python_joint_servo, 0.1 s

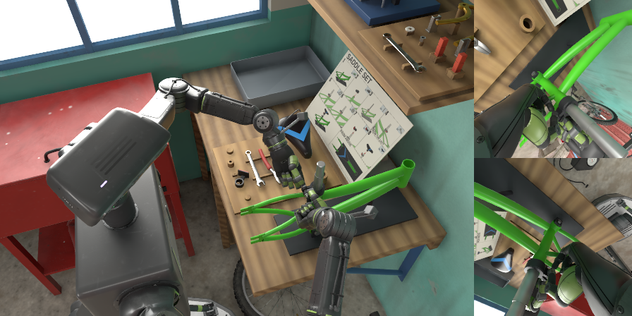R joints 55 17 -55 92 79 -71 149, 474 114 988, 0 99 -12, -2 -12 -99, 2, tips 18 34 106, 18 59 108, 7 43 68, -9 40 60, -21 40 54. L joints 63 63 -72 104 111 -48 106, 475 139 989, 1 -99 -11, -33 -11 94, 2, tips 17 -34 107, 18 -58 108, 6 -44 68, -10 -42 60, -21 -40 55. Torso joints 439. Base. Camera 153 -462 1898, 14 64 -75, 96 -28 -5
right.servo_j([0.952, 0.293, -0.964, 1.603, 1.381, -1.240, 2.595])
right.gripper.move(0.002)
right.move_thumb(0.018, 0.034, 0.106)
right.move_index(0.018, 0.059, 0.108)
right.move_middle(0.007, 0.043, 0.068)
right.move_ring(-0.009, 0.040, 0.060)
right.move_little(-0.021, 0.040, 0.054)
left.servo_j([1.094, 1.100, -1.263, 1.823, 1.945, -0.839, 1.843])
left.gripper.move(0.002)
left.move_thumb(0.017, -0.034, 0.107)
left.move_index(0.018, -0.058, 0.108)
left.move_middle(0.006, -0.044, 0.068)
left.move_ring(-0.010, -0.042, 0.060)
left.move_little(-0.021, -0.040, 0.055)
torso.move(0.439)
base.move(0.000, 0.000, 0.000)

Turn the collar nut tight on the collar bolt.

right.servo_j([1.002, 0.198, -0.910, 1.338, 1.654, -1.446, 2.656])
right.gripper.move(0.000)
right.move_thumb(0.017, 0.038, 0.104)
right.move_index(0.019, 0.053, 0.105)
right.move_middle(0.007, 0.043, 0.065)
right.move_ring(-0.009, 0.041, 0.058)
right.move_little(-0.021, 0.041, 0.052)
left.servo_j([1.095, 1.100, -1.263, 1.824, 1.944, -0.839, 1.843])
left.gripper.move(0.000)
left.move_thumb(0.018, -0.037, 0.105)
left.move_index(0.019, -0.054, 0.107)
left.move_middle(0.006, -0.044, 0.067)
left.move_ring(-0.010, -0.042, 0.059)
